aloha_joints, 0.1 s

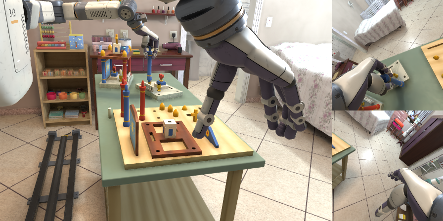R joints 5 110 -2 116 -89 51 -149, 484 -419 287, 0 0 -100, 100 0 0, 96, tips 15 -12 123, 21 106 124, 4 106 125, -13 107 122, -28 104 102. L joints 77 81 -73 105 63 -68 47, 546 470 213, 0 0 -100, -94 -34 0, 12, tips 15 -30 124, 24 -57 126, 6 -57 125, -10 -41 61, -22 -40 55. Torso joints 672. Base. Camera 294 -704 439, 26 89 -38, 96 -26 5
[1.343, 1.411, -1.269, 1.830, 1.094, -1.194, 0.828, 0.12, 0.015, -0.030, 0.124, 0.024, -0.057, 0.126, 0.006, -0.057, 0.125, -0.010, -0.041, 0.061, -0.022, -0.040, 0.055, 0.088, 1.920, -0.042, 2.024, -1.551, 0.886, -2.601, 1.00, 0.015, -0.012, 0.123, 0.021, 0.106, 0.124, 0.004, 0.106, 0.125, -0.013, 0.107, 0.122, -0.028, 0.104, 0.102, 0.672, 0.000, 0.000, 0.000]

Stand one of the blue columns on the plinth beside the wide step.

[1.417, 1.365, -1.304, 1.634, 1.111, -1.206, 0.769, 0.00, 0.015, -0.035, 0.124, 0.023, -0.054, 0.124, 0.006, -0.054, 0.124, -0.010, -0.041, 0.061, -0.022, -0.040, 0.055, 0.086, 1.921, -0.038, 2.023, -1.547, 0.888, -2.603, 1.00, 0.015, -0.012, 0.123, 0.021, 0.106, 0.124, 0.004, 0.106, 0.125, -0.013, 0.107, 0.122, -0.028, 0.104, 0.102, 0.671, 0.000, 0.000, 0.000]
